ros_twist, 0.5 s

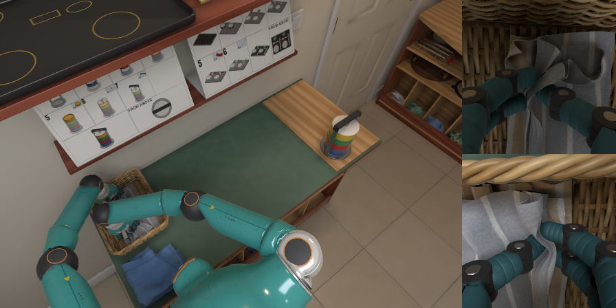R 498 130 47, 9 -10 -99, -3 99 -10, 0, tips 0 -2 145, 12 9 146, -12 9 147. L 657 132 49, 23 -10 -97, 2 -99 11, 0, tips 0 5 144, 12 -8 148, -12 -16 143. Base. Camera -59 2 1148, 48 -29 -83, -55 -84 -3

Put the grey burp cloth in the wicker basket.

right_twist: {linear: {x: -0.003, y: 0.007, z: -0.007}, angular: {x: -0.17, y: 0.05, z: -0.01}}
right_gripper: {position: 0.000}
right_thumb: {thumb_x: 0.000, thumb_y: 0.000, thumb_z: 0.000}
right_index: {index_x: 0.000, index_y: 0.000, index_z: 0.000}
right_middle: {middle_x: 0.000, middle_y: 0.000, middle_z: 0.000}
left_twist: {linear: {x: 0.002, y: 0.006, z: -0.006}, angular: {x: -0.17, y: 0.03, z: -0.03}}
left_gripper: {position: 0.000}
left_thumb: {thumb_x: 0.000, thumb_y: 0.000, thumb_z: 0.000}
left_index: {index_x: 0.000, index_y: 0.000, index_z: 0.000}
left_middle: {middle_x: 0.000, middle_y: 0.000, middle_z: 0.000}
cmd_vel: {linear: {x: 0.000, y: 0.000}, angular: {z: 0.000}}
